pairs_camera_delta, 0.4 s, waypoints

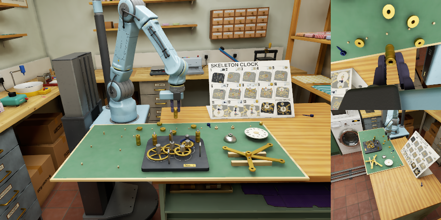R 56 -4 997, 4 92 38, -100 2 6, 17. Base. Camera 482, -5 -92 -38

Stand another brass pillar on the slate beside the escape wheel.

position x=+43 y=+35 z=-156 rotation rx=+0.2 ry=-0.5 rz=-0.1 grip=-17 | base forward=+0 left=+0 turn_left=+0.0
